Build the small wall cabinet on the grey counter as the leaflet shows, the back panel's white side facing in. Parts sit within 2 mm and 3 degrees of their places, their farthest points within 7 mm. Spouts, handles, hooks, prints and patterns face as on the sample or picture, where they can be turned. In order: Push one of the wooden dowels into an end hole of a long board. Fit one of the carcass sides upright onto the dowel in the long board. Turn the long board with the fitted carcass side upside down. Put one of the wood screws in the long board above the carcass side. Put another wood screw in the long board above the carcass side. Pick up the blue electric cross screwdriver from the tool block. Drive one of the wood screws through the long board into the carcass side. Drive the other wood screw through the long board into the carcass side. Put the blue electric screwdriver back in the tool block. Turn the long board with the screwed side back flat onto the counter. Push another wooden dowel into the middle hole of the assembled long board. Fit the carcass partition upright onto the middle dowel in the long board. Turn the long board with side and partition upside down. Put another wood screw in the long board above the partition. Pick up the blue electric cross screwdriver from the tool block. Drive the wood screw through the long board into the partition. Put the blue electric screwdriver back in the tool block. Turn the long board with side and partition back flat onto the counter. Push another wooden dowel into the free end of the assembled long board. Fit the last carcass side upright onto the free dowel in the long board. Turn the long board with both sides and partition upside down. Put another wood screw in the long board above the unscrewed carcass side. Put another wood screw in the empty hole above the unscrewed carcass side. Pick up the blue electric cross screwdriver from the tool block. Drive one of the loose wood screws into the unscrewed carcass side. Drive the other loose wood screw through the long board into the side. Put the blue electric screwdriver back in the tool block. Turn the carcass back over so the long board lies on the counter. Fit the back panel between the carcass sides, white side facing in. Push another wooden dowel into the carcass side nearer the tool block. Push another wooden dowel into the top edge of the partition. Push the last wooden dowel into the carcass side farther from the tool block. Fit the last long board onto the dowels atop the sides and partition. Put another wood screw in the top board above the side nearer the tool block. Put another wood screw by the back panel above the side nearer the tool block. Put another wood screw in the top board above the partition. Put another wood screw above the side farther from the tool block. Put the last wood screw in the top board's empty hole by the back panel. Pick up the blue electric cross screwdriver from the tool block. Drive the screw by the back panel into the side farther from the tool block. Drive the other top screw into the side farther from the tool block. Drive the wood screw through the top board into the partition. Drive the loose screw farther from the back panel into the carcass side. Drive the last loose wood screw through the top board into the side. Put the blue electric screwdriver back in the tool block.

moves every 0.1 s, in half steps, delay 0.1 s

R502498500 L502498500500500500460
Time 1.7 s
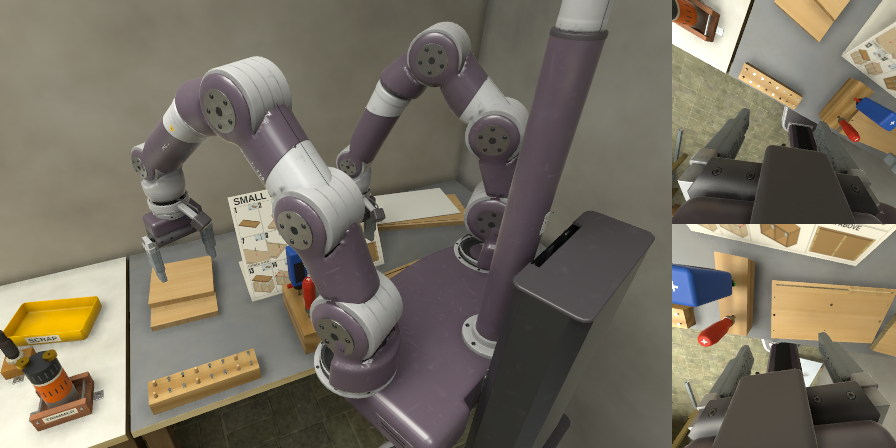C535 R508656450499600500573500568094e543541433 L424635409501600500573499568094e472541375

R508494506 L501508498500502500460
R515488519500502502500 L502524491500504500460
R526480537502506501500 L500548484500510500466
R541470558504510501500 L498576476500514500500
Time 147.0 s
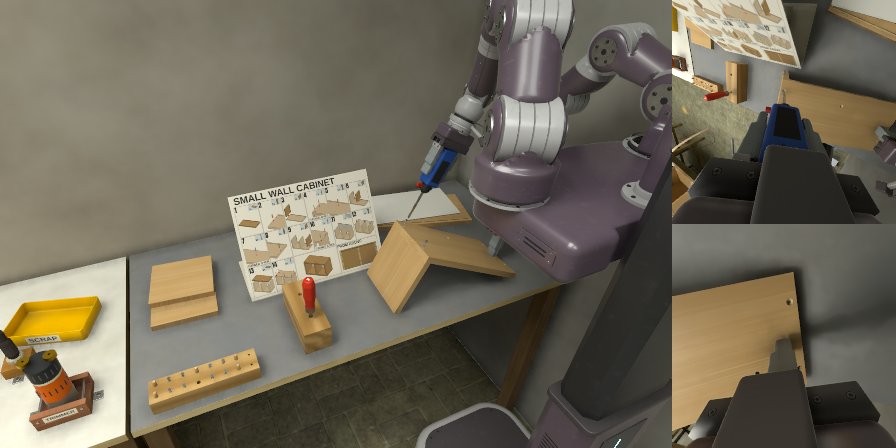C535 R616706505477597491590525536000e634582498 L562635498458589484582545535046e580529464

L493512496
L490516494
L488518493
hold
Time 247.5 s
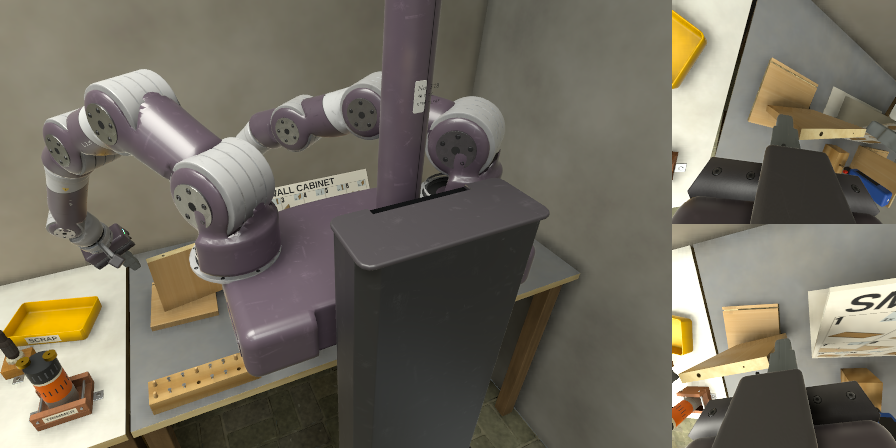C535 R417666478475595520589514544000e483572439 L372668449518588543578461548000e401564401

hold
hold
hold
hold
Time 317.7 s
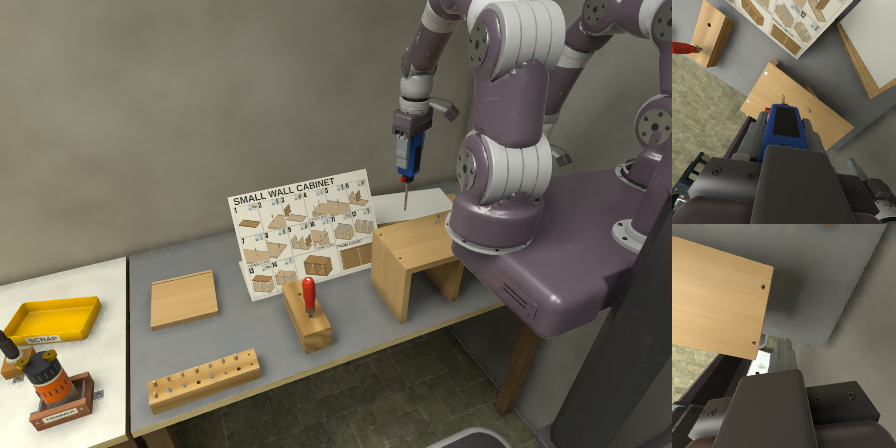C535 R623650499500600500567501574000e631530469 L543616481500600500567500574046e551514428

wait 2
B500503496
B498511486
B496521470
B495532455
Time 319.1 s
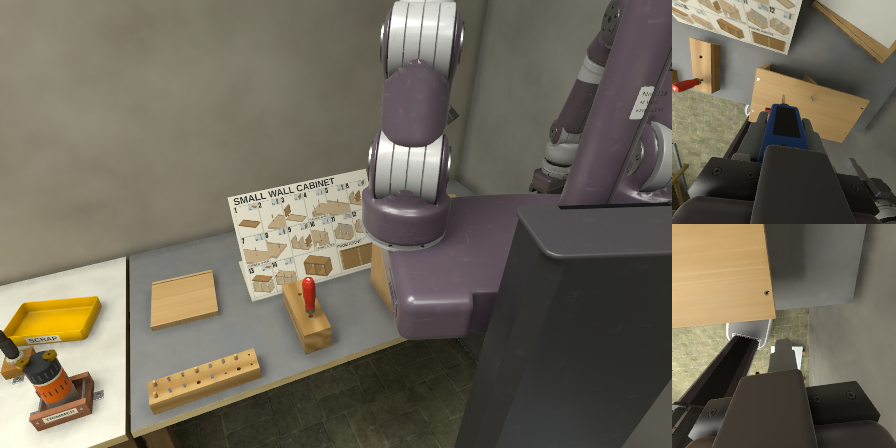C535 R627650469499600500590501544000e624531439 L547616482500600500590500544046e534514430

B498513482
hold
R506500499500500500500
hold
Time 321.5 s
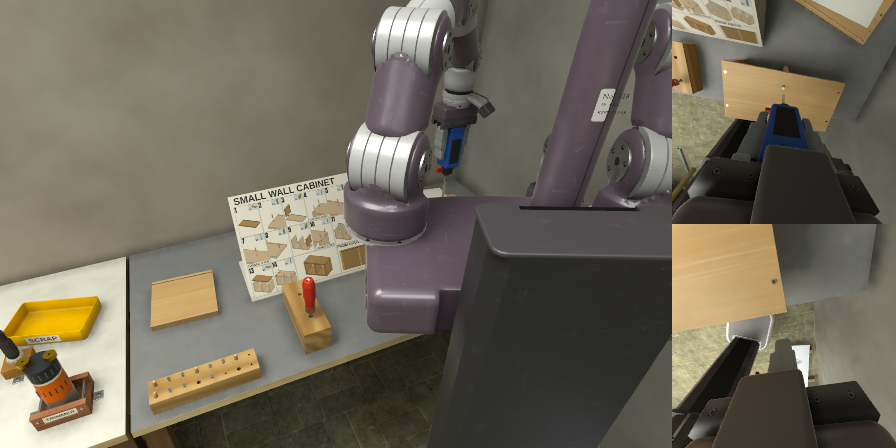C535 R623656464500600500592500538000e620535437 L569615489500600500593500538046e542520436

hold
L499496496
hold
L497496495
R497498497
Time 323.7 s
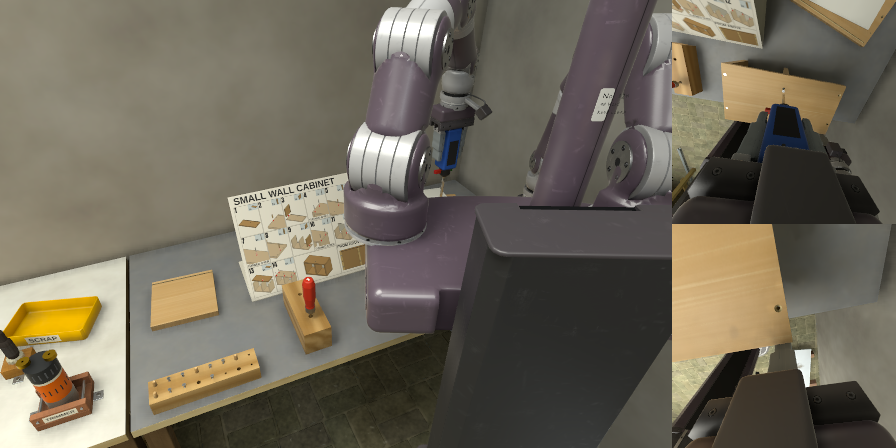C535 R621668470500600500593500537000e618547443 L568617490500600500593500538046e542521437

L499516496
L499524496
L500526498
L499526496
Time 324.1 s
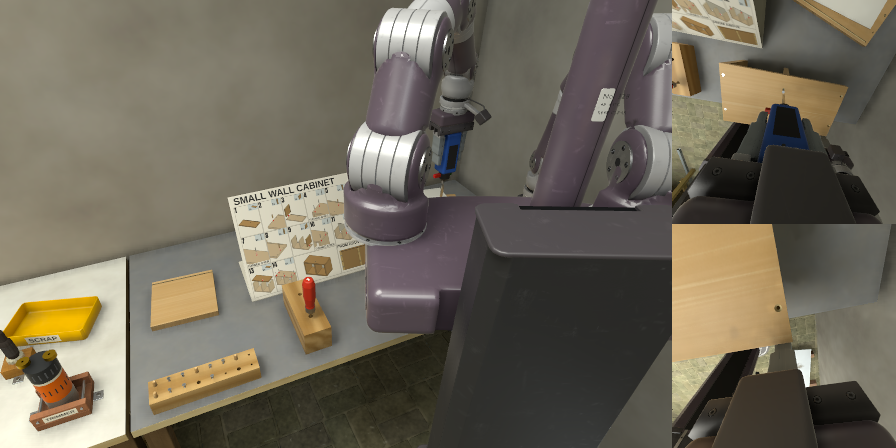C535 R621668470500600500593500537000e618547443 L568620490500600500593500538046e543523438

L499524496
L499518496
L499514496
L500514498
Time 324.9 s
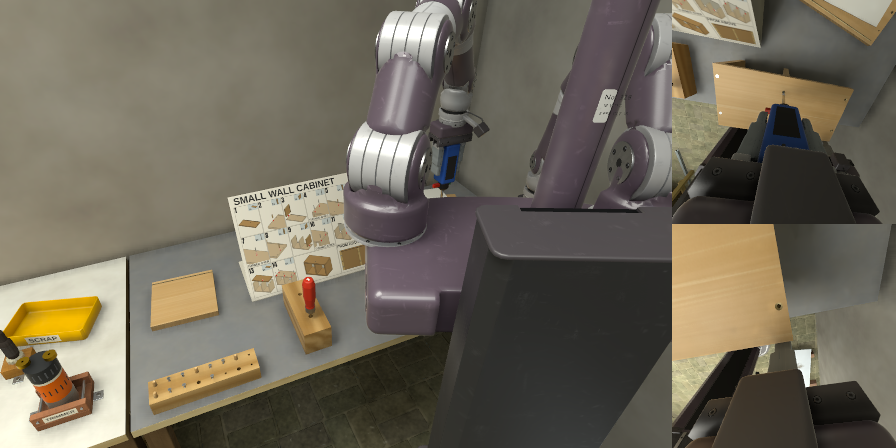C535 R621668470500600500593500537000e618547443 L568627490500600500593500538046e544527441

L497520495
L497520495
L497522497
hold
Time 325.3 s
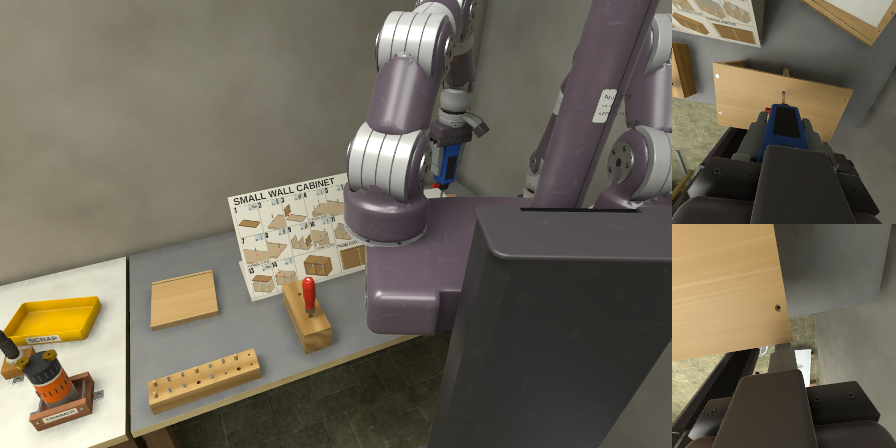C535 R621668470500600500593500537000e618547443 L568627489500600500593500538046e544527441

L497522497
hold
L499522496
hold
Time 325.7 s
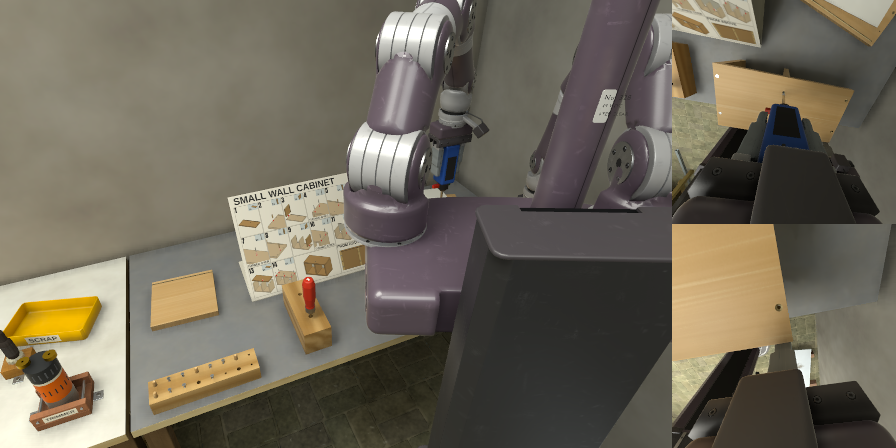C535 R621668470500600501593500537000e618547443 L568627489500600500592500538046e544528441

hold
hold
hold
hold
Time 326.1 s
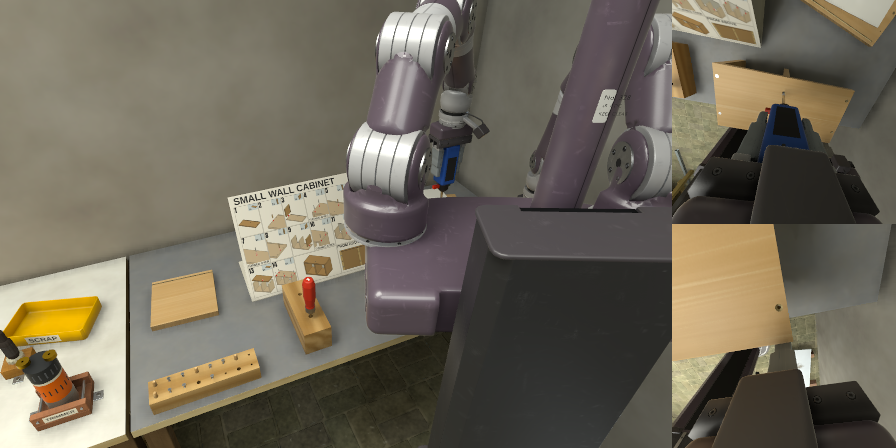C535 R621668470500600500593500537000e618547443 L568628489499600500592501538046e544528441

L497522497
L497526497
L497526497
L499526496
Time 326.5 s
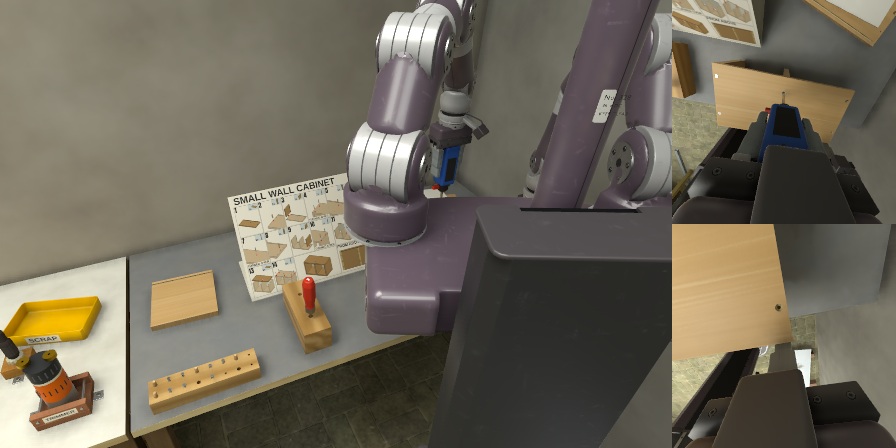C535 R621668470500600501593500537000e618547443 L568628489500600500592500538046e544528441

L500526498
L498526499
L497526497
L497526497
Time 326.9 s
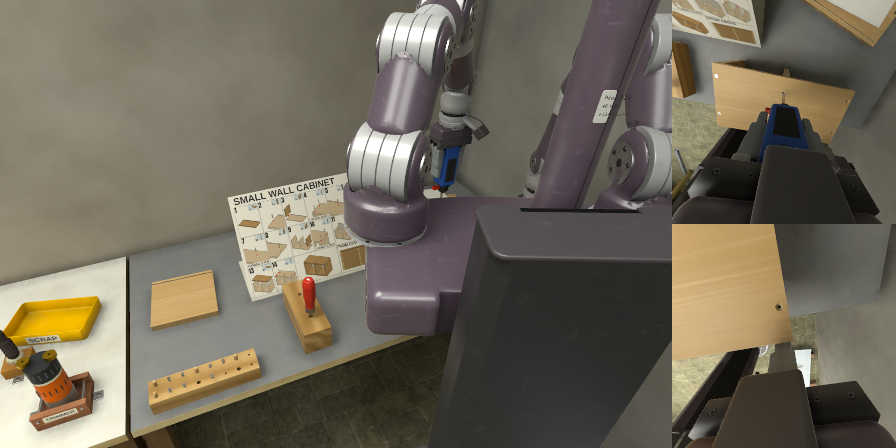C535 R621668470500600501593500537000e618547443 L568629489499600499592501538046e544528441

hold
L499526496
L500526498
L498526499
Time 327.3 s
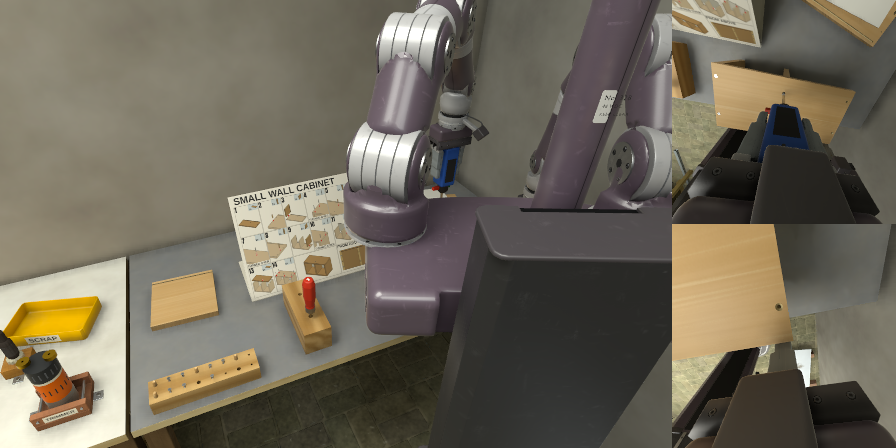C535 R621668470500600501593500537000e618547443 L568629489500600500592501539046e544528441

L497526497
L497526497
hold
L499526496
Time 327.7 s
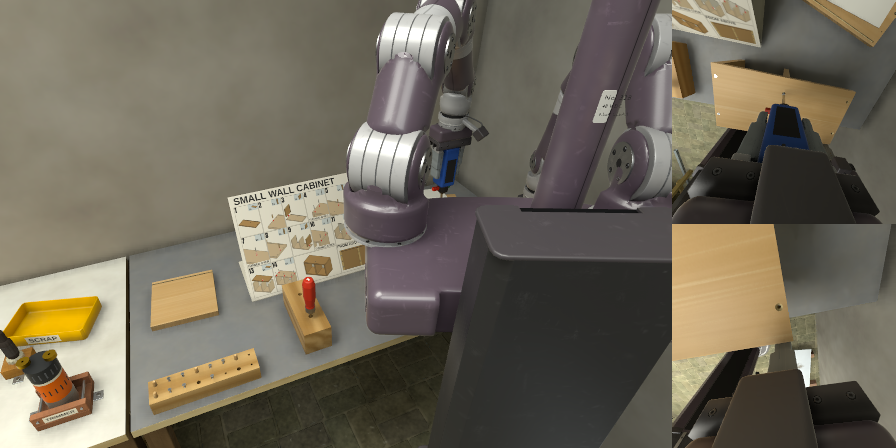C535 R621668470500600501593500537000e618547443 L568629489500600500592500539046e544529441

hold
L498526499
L498526499
hold
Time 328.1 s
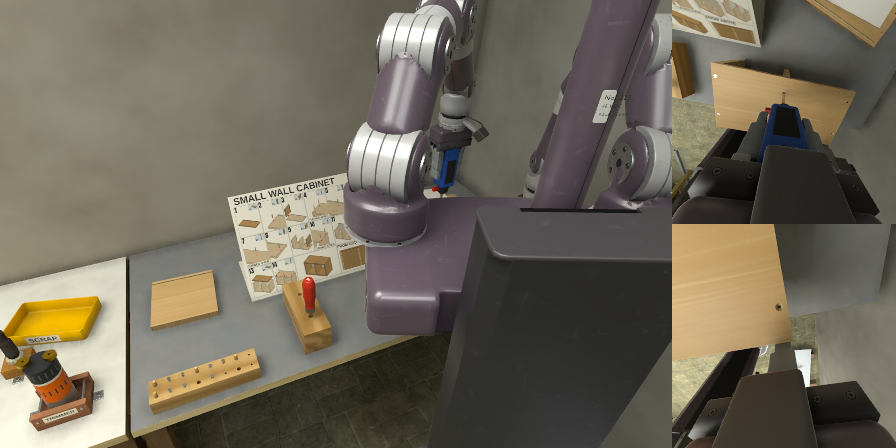C535 R621668470500600501593500537000e618547443 L568630489499600500592501539046e545529442

L499526496
hold
L497526497
hold
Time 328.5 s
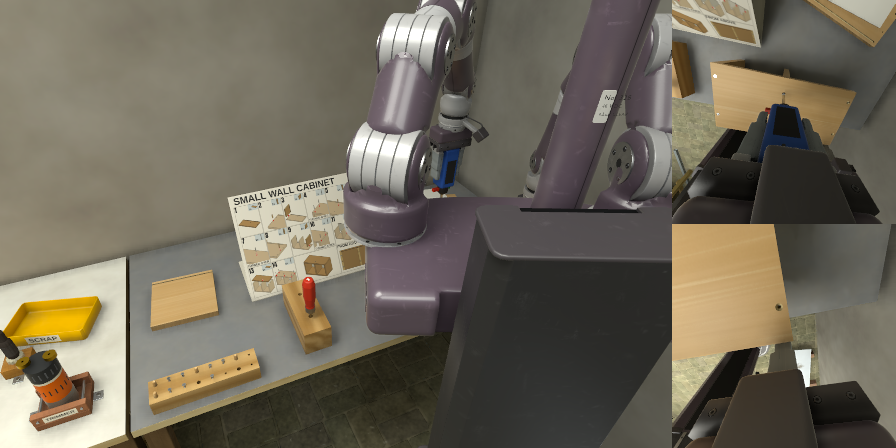C535 R621668470500600501593500537000e618547443 L568630489499600500592501539046e545529442

L497526497
hold
hold
hold
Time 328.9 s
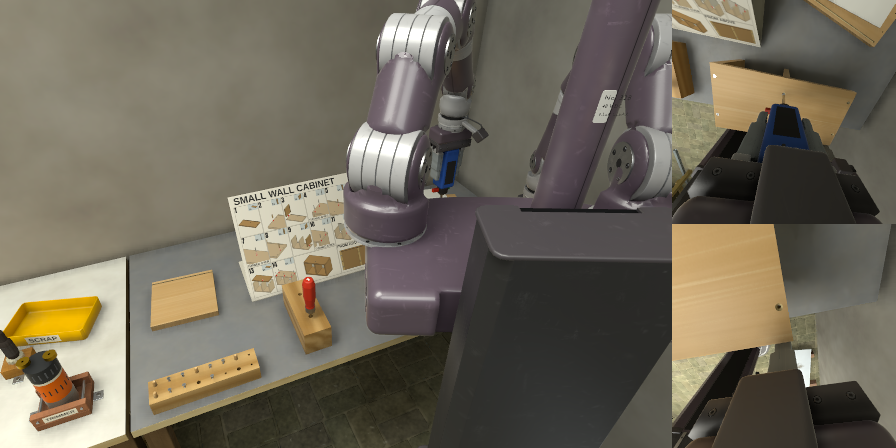C535 R621668470500600501593500537000e618547443 L568630489500600500592500539046e545529442

hold
hold
hold
L499524496
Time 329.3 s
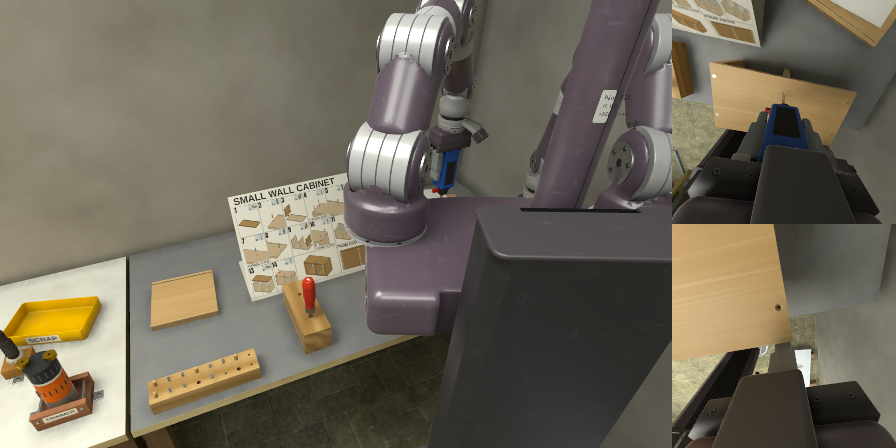C535 R621668470500600501593500537000e618547443 L568631489500600500592500539046e545529442

L499526496
hold
L498526499
L498526499
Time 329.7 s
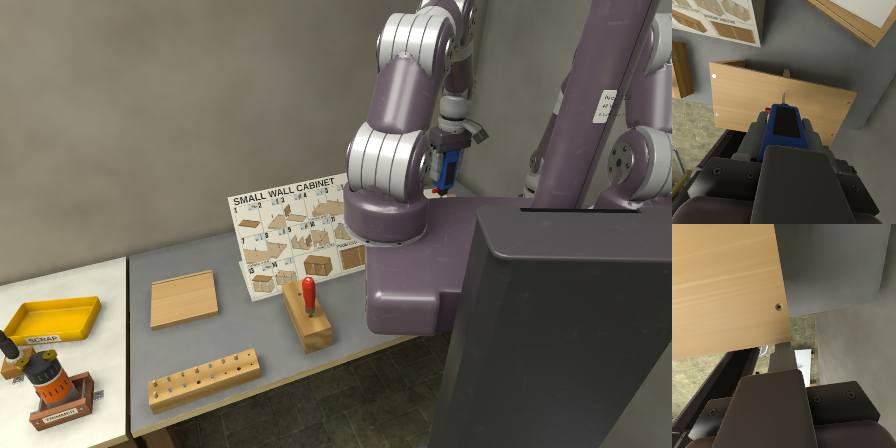C535 R621668470500600501593500537000e618547443 L568631489499600500592501539046e545530442

hold
L499526496
L499526496
hold
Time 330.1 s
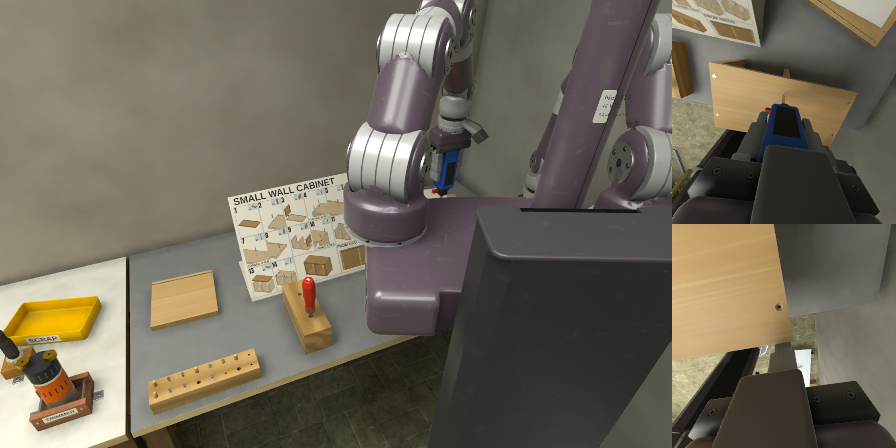C535 R621668470500600501593500537000e618547443 L568631489499600499592501539046e545530442

L497526497
hold
L497526497
hold
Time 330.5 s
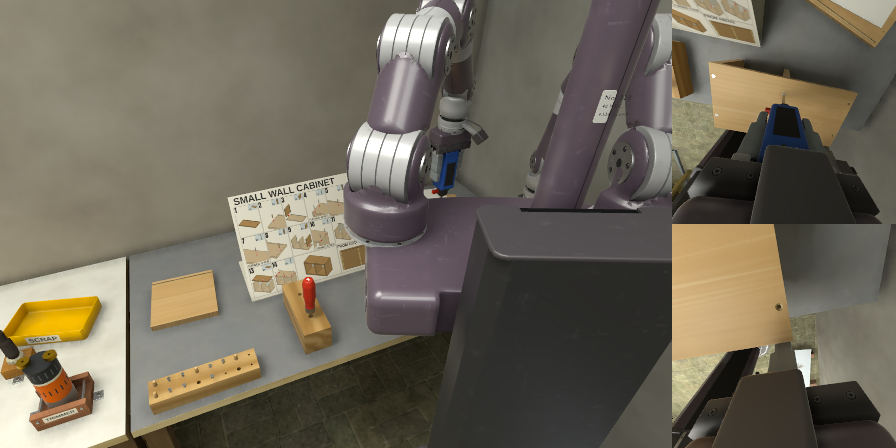C535 R621668470500600501593500537000e618547443 L568631489500600500592501539046e545530442

L500526498
hold
L497526497
L497526497
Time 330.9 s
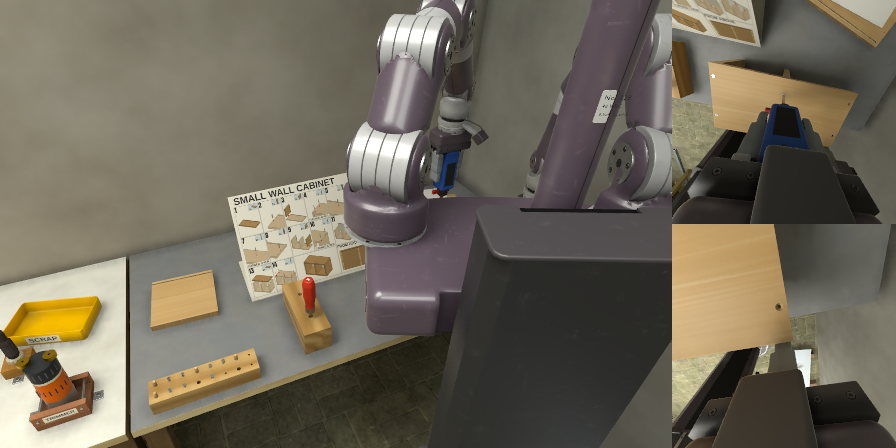C535 R621668470500600501593500537000e618547443 L568632489499600499592501539046e545530442

hold
hold
L499526496
hold
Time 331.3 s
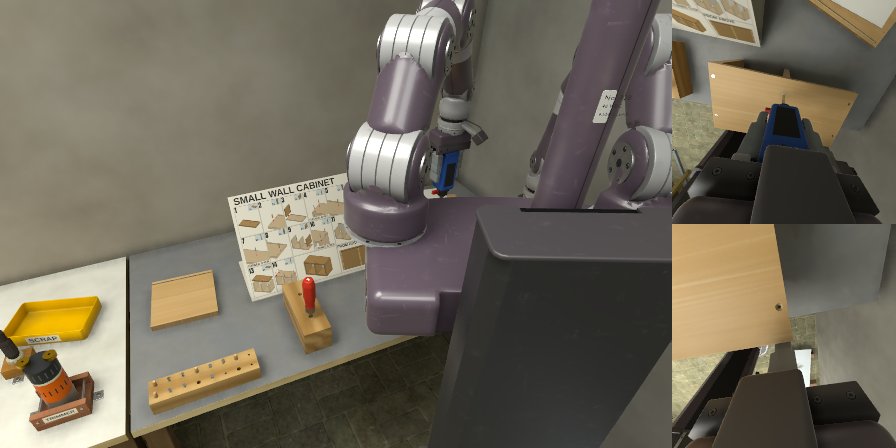C535 R621668470500600501593500537000e618547443 L568632489500600500592501539046e545530442

L497526497
hold
L498526499
hold
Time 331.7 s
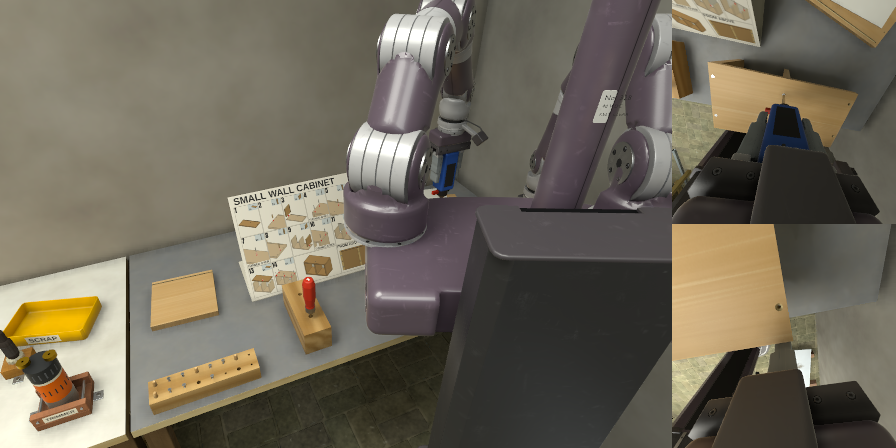C535 R621668470500600501593500537000e618547443 L568632489500600500592500539046e545530442

L499526496
hold
L497526497
hold
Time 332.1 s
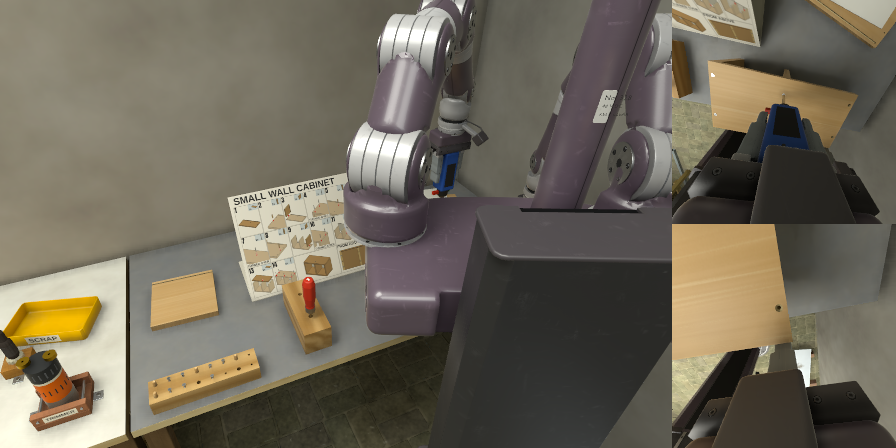C535 R621668470500600500593500537000e618547443 L568632489500600500592500540046e545530442

hold
hold
hold
L497528497
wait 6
L497530497
hold
hold
R500494500 L497522497
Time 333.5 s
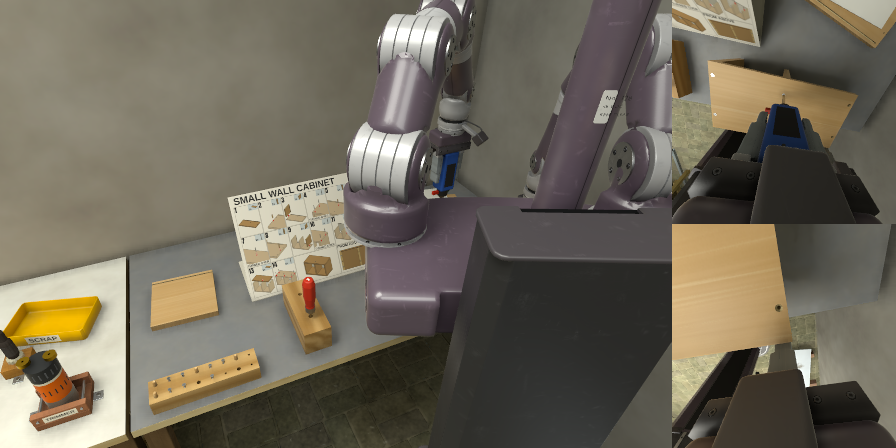C535 R621668470500600501593500537000e618547443 L568632489500600500592500540046e545531442

R501484498 L497512497
R504470493 L497494497
R507458488500504500500 L495472495
R515444480500516500500 L483450492502504500500
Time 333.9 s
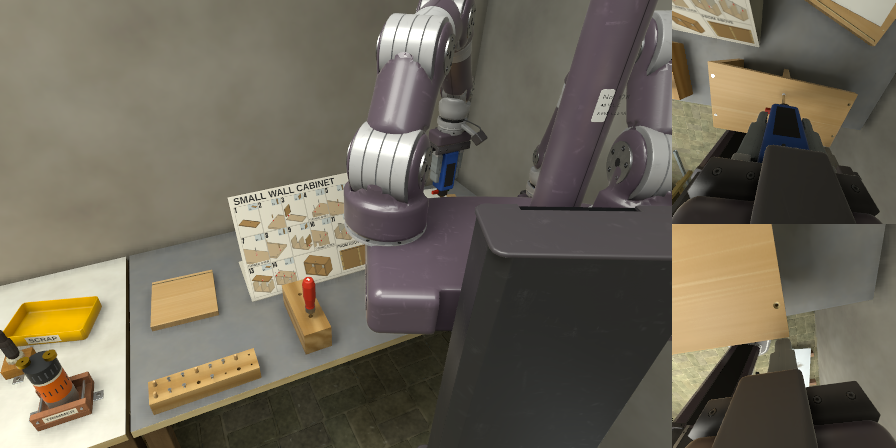C535 R622663469500600500593500537000e618543442 L568631490500600499593500538046e544530442

R526432473500528500500 L468440487502506500500
R538424472500542500500 L448440482500508500500
R547420476498556499500 L429444481500512502500
R548428480498558499500 L415456480499514502500
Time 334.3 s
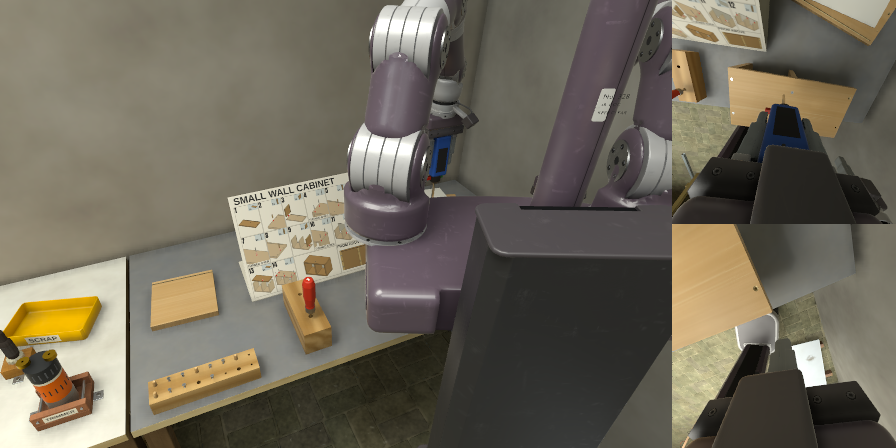C535 R629648464500600501599500512000e622530434 L560619487501600501594499533046e539520437

R545436482498552499500 L404466481498514500500
R532454486498540500500 L400480478498514500500
R520470491498526500500 L397490475500516502500
R511484493500512498500 L397496475500516502500
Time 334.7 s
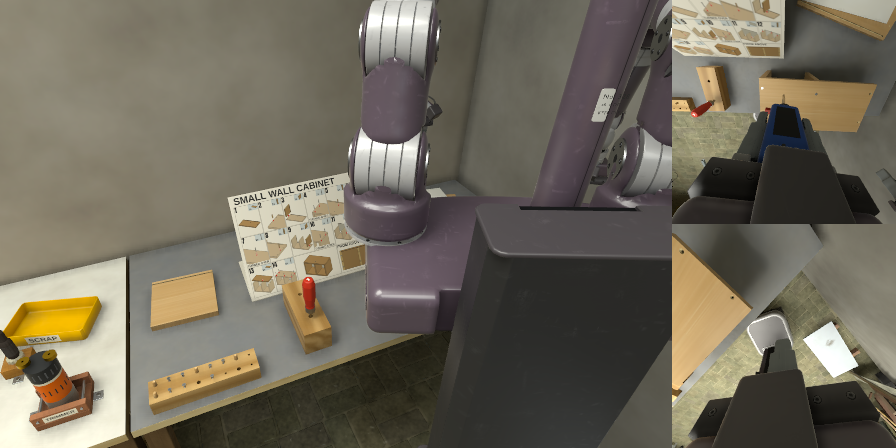C535 R637636461499600501597501478000e626520426 L540614484501600500598499522046e528513431

R503494495500504498500 L399500476498514500500
L406512478498514500500
L419528483500516502500
L443552486500516502500
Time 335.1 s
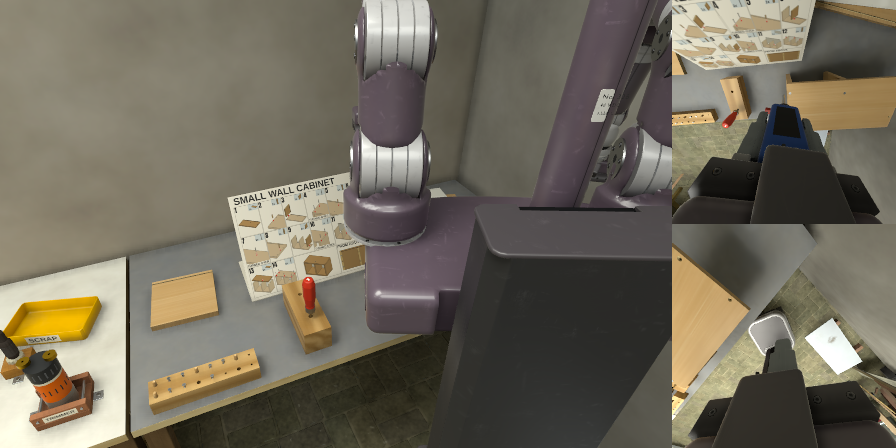C535 R638635460500600500597500474000e626519425 L517616479502600501600498509046e517511428

L467572490500516502500
L484582496500514502500
L495580497500512500500
L500560498502510500500
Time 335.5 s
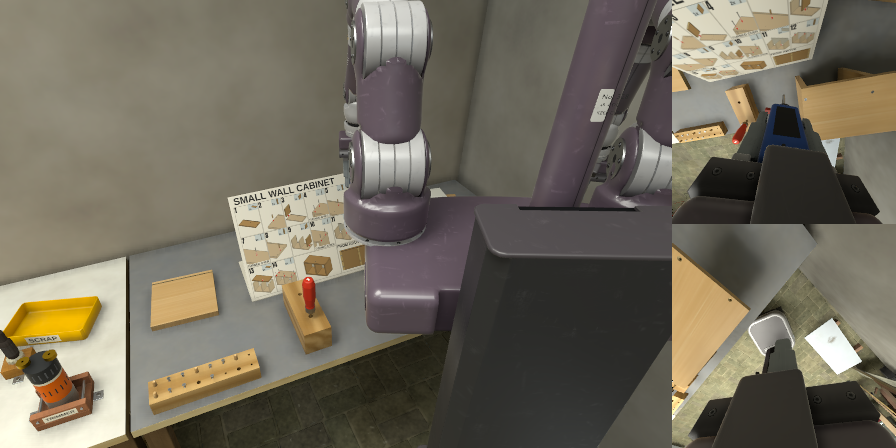C535 R638635460500600500597500474000e626519425 L512631478501600500600499500046e514517434

L499538496502506500500
L499518496
hold
hold
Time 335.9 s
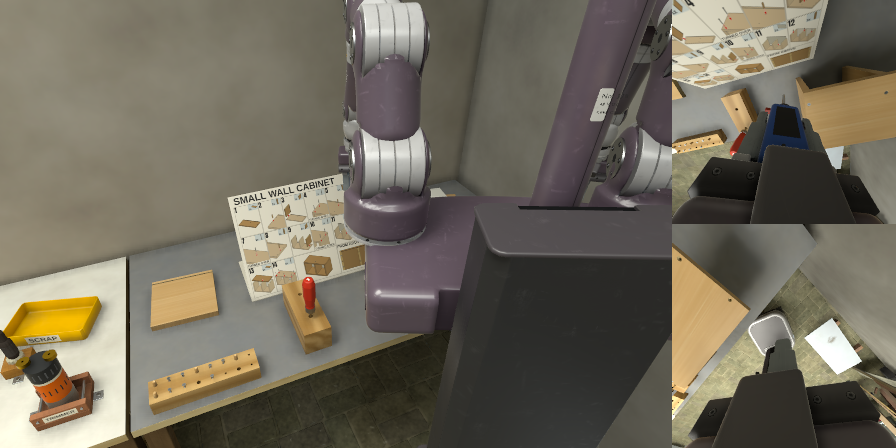C535 R638635460500600500597500474000e626519425 L512639478501600501600499496046e514523438

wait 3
R501500498 L501498498
R501500498 L501498498
hold
hold
L500498498 B500500504
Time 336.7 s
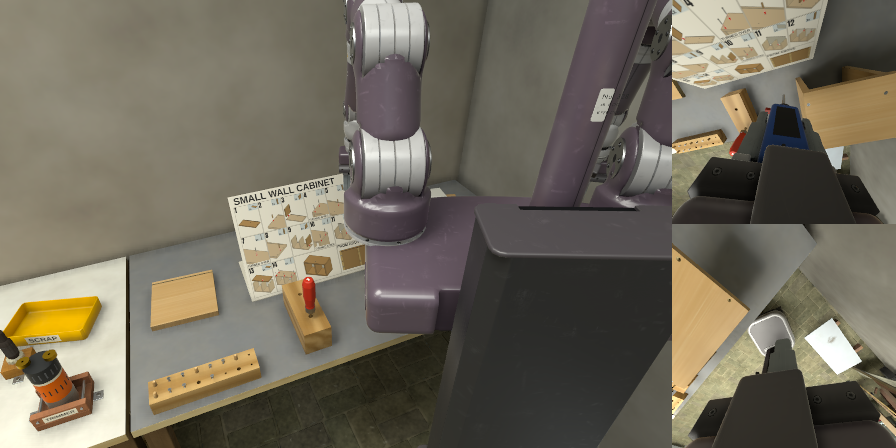C535 R638635460500600500597500474000e626519425 L513639478501600501600499496046e514524439

B500500515
B500500530
B499500546
B499500557
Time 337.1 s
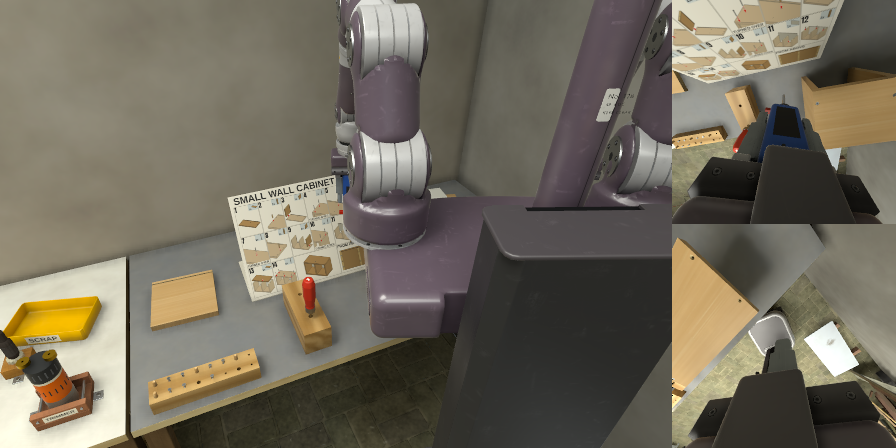C535 R632635465500600500598500481000e624519428 L506639475501600501600499502046e511524436

B499500565
B500500570
B500499569
B499499563
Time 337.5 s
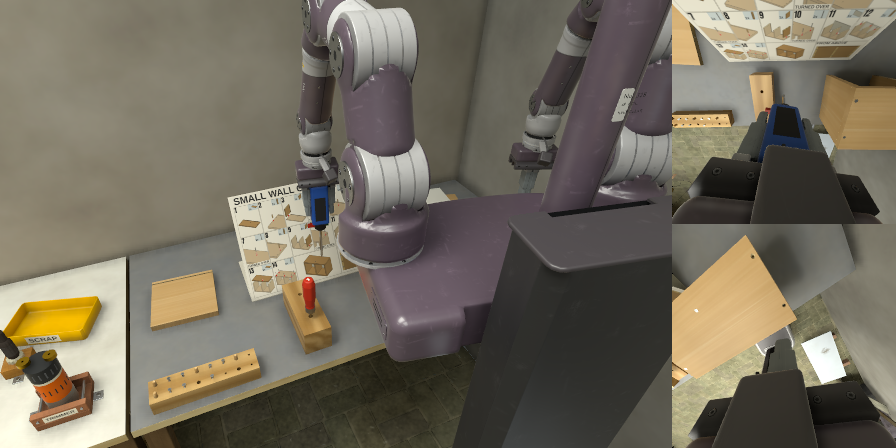C535 R612635476500600500600500500000e611519438 L486639461501600501598499522046e499524425

B499500557
B500500545
B500500531
B500500514
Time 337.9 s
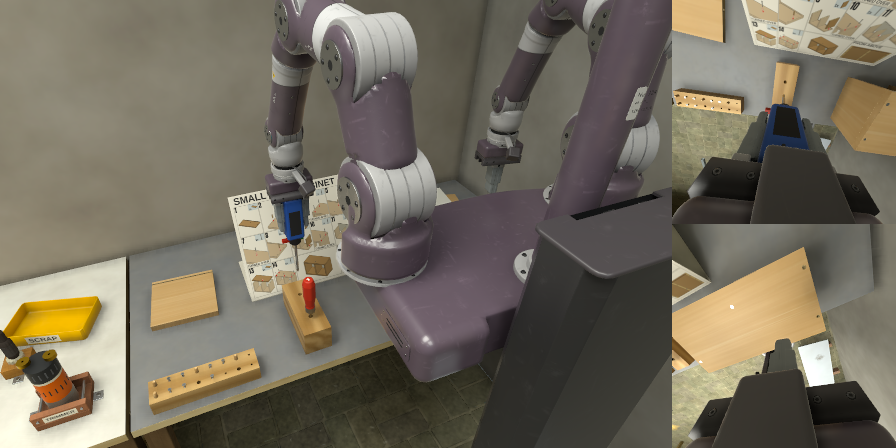C535 R594635482500600500599500516000e599519445 L472639447501600501593499537046e490524412

L502496500
hold
hold
hold
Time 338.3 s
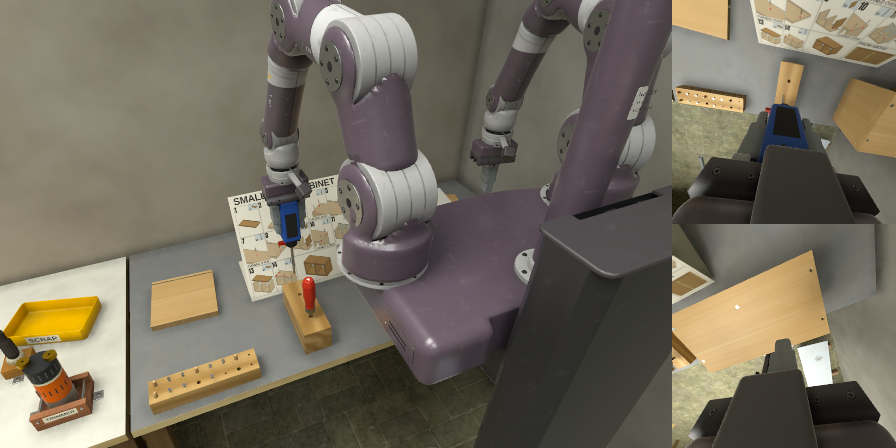C535 R593635483500600500598500517000e597519446 L471639446501600501592499538046e489524411

hold
L501508504
L503518512
L506528517
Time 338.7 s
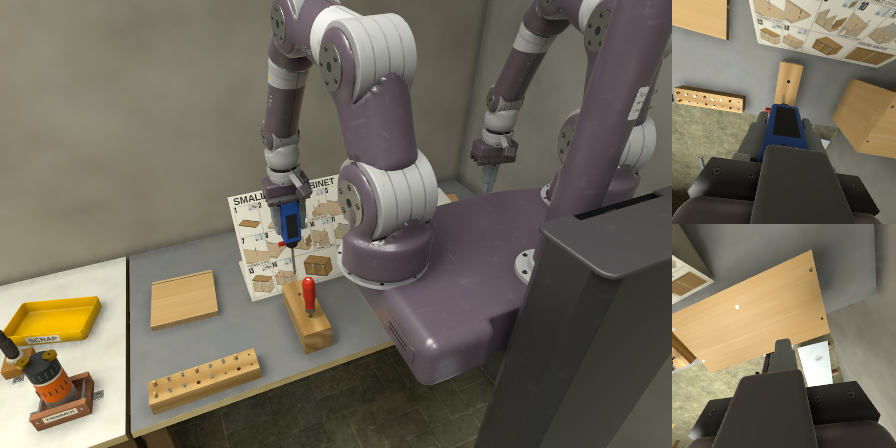C535 R593635482500600500598500517000e597519446 L472641447501600501592499538046e489525411

L507532521
L506528517
L505518511
L503508503
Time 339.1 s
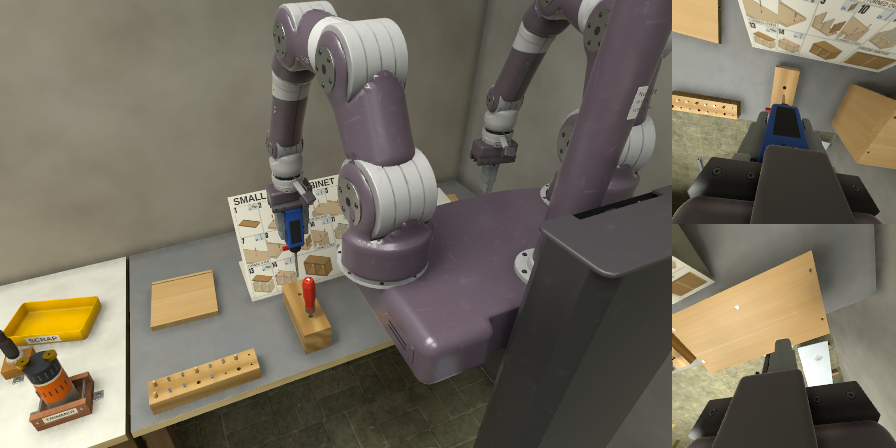C535 R593635483500600500598500517000e597519446 L473648451501600501592499538046e489531416

hold
hold
hold
hold
L501512498
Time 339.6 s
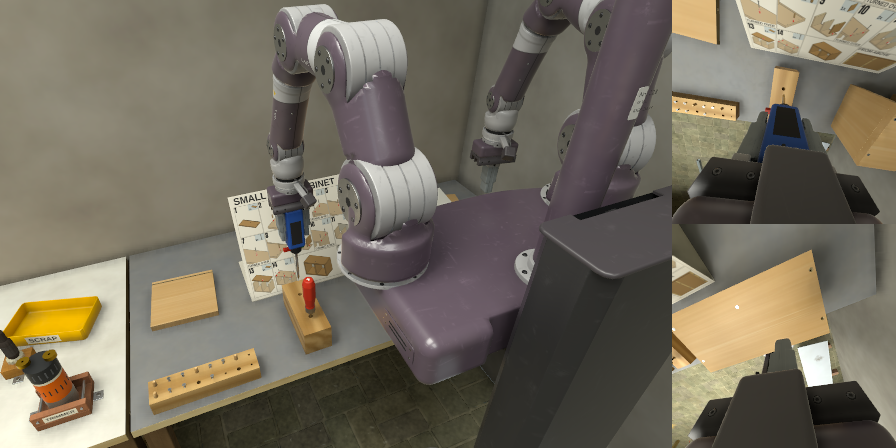C535 R593635482500600500598500517000e597519446 L473648452501600501592499538046e489532417

L501528498
L500540498
L500544498
L500538498
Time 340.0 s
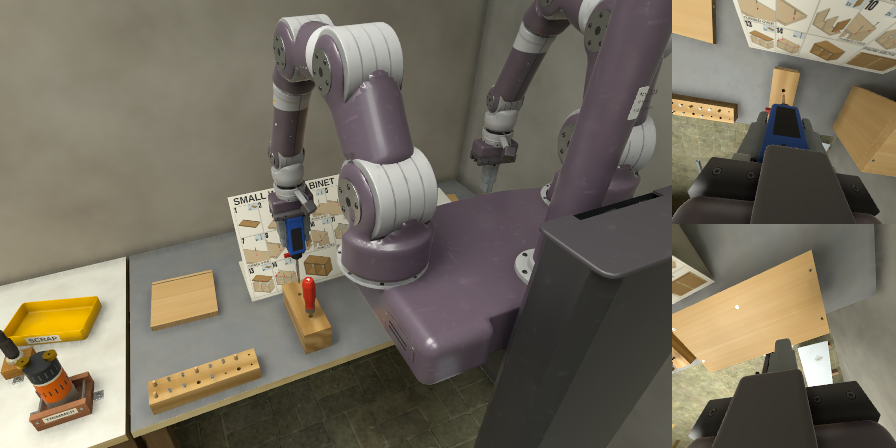C535 R593635482500600500598500517000e597519446 L473654452501600501592499538046e488536419

L500530500
L501522498
L501516498
L501512498
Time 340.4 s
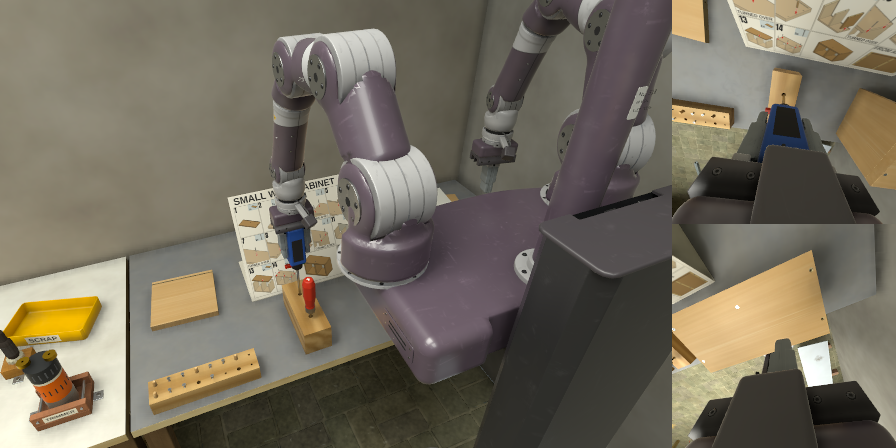C535 R593635483500600500598500517000e597519446 L473662452501600501592499538046e486543421

L501508498
hold
L500498498
hold
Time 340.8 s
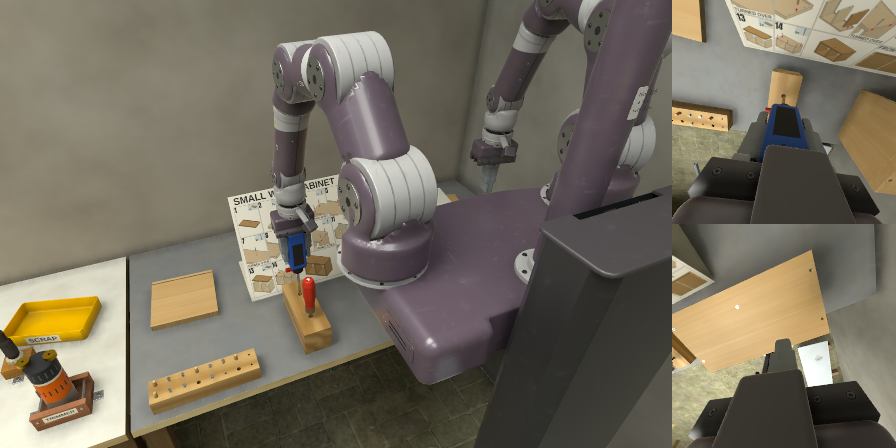C535 R593635482500600500598500517000e597519446 L473665452501600501592499538046e486545422

hold
L501508498
L501520498
L502532500
L500538500
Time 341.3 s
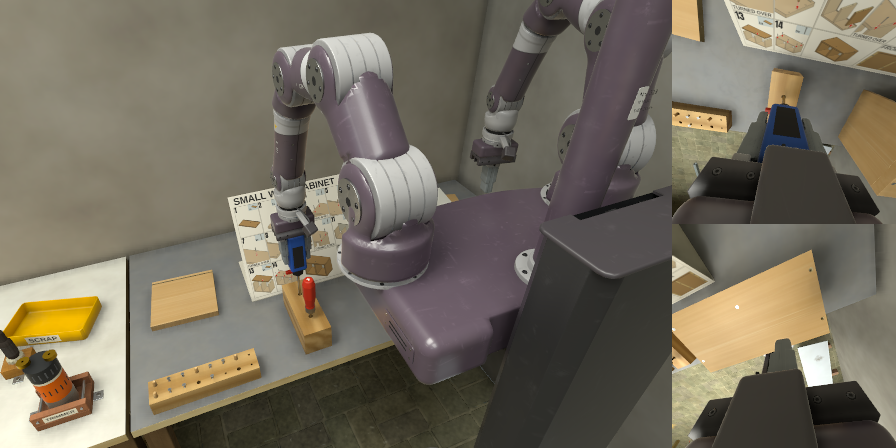C535 R593635482500600500598500517000e597519446 L473667452501600501592499538046e486547423

L500536498
L500532498
L500524500
L500514500
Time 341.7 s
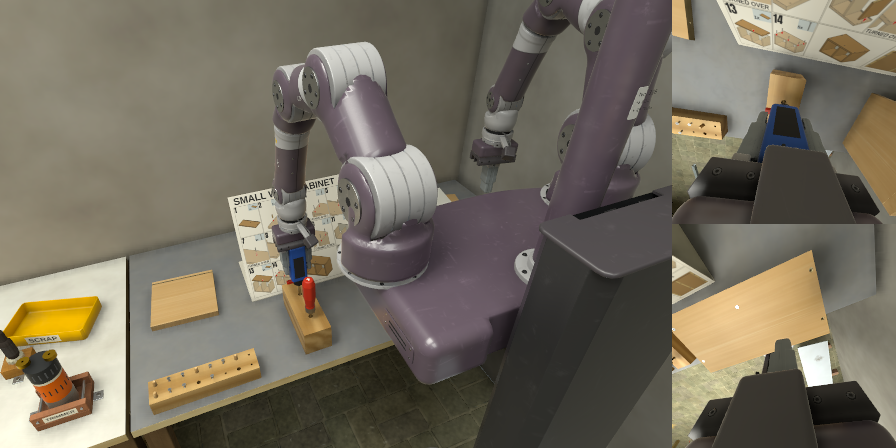C535 R593635482500600500598500517000e597519446 L473676451501600501592499538046e485555425

hold
hold
hold
L500498500502500500520
hold
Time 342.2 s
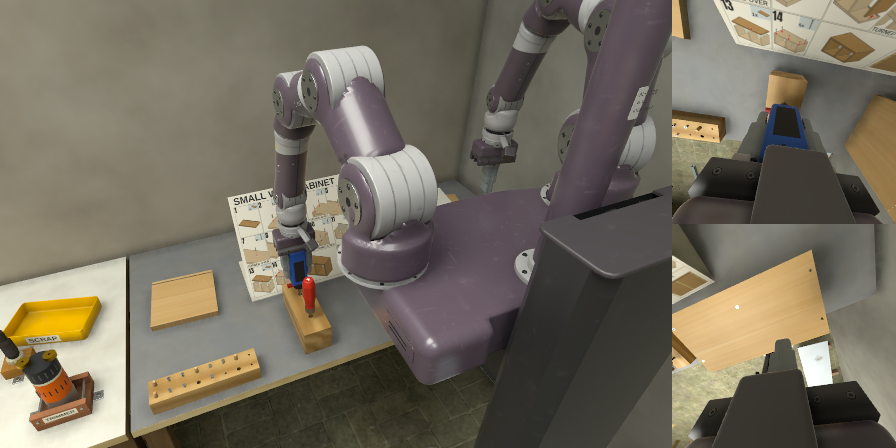C535 R593635482500600500598500517000e597519446 L473678452501600500592499538046e485557425

hold
hold
hold
hold
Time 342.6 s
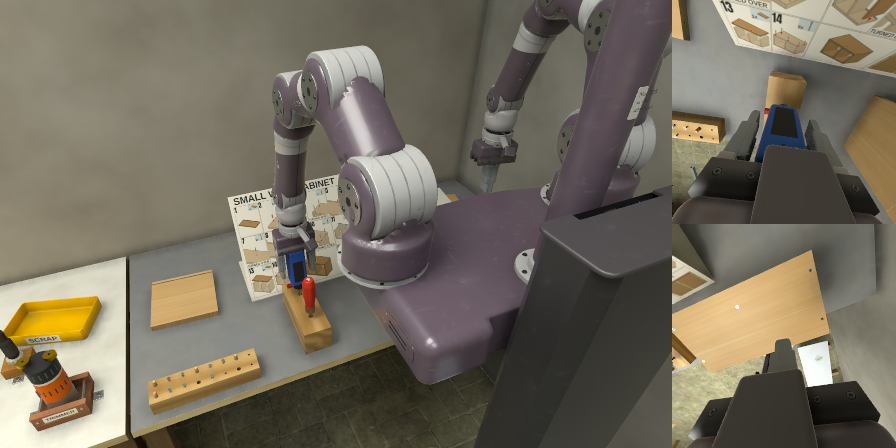C535 R593635482500600500598500517000e597519446 L473678452501600501592498538066e485557425

R502506500502498508500 L501490498
R505516503504498517500 L501478498
R508530506507496529500 L501464498
R513542509510494541500 L501450498
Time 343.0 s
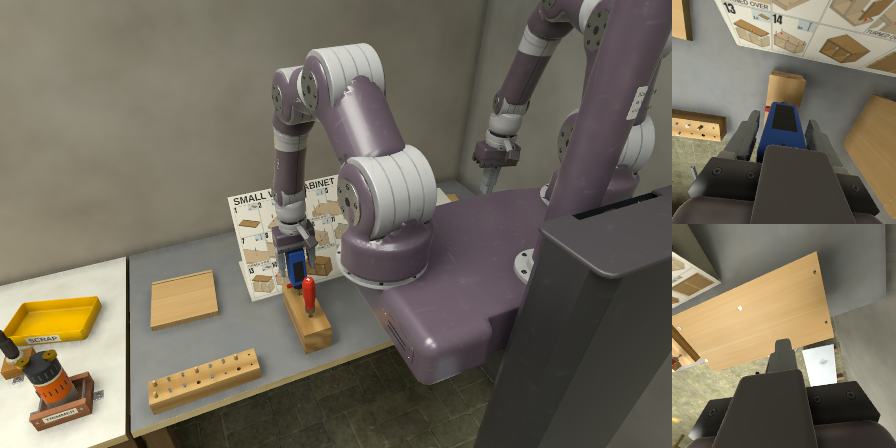C535 R593638483491600502598508519000e599520446 L473675452501600501592498538066e485555424

R516552513513494552500 L501438498
R514554515517492560500 L505430497
R512548515520494557500 L517430496
R512540514519496549500 L532436496501498498500
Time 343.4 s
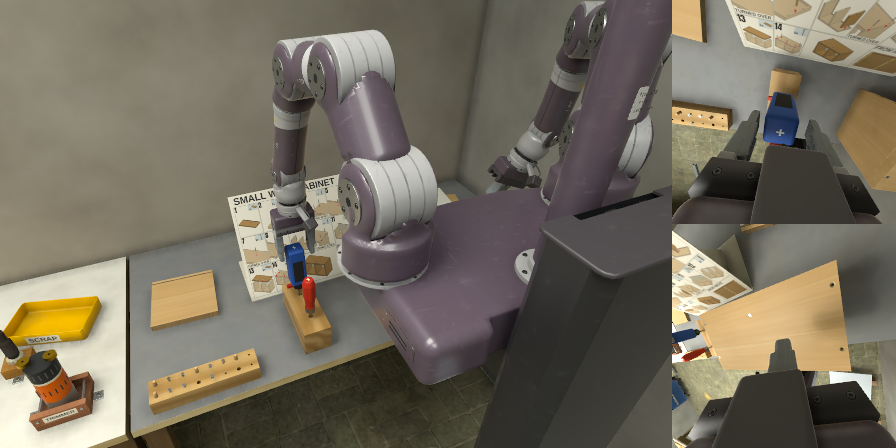C535 R596649487453588510586543527000e613536447 L474661451501600502592498538066e486544422

R509528510515496533500 L554448495508496490500
R505518505510498522500 L574462492514492480500
L586480491523488469500
L587500493531484459500
